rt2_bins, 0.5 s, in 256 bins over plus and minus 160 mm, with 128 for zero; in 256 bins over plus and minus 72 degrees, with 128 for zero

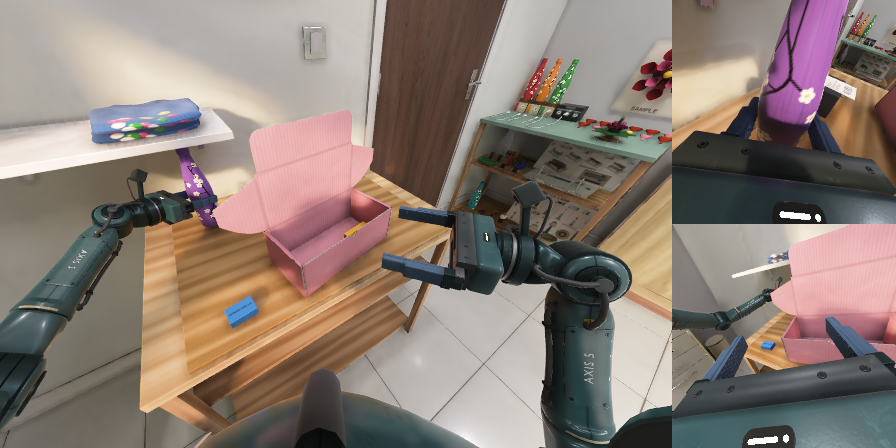R 364 -113 228, 43 90 -7, 90 -44 -1, 110. L 692 350 108, 83 -51 -21, -52 -85 -1, 63. Base. Head -3 39. Camera 115 -4 452, 78 -4 -63, -5 -100 0

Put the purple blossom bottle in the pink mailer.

0 128 128 128 128 128 128 0 58 96 133 129 128 121 115 128 128 128 128 128
